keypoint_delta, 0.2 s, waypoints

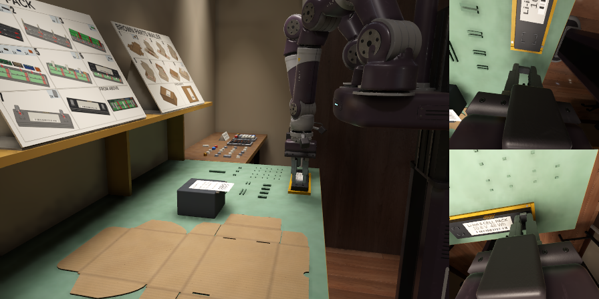R 283 327 1310, -1 100 0, 22 0 97, 13. L 241 322 1072, 0 100 -1, 96 0 -28, 23. Base. Camera 384, 0 21 98, 100 -1 0

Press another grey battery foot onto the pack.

R516508491502499514497499489 L500500500491500503509500498
